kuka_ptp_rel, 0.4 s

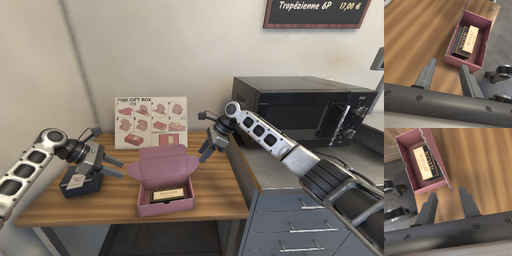R joints 64 30 -44 66 78 -88 -54, 589 -172 162, 14 48 -86, 98 -21 4, 41. L joints 58 20 -30 55 79 -87 -69, 601 128 143, 11 -70 -71, -99 -11 -4, 45. Torso joints 418. Base. Camera 129 -21 521, 87 -21 -45, -23 -97 0

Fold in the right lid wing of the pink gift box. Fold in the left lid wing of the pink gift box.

L: PTP_REL {A1 0.16, A2 -0.32, A3 0.24, A4 -0.82, A5 0.25, A6 0.22, A7 -0.37}
L: GRIP(41.5)
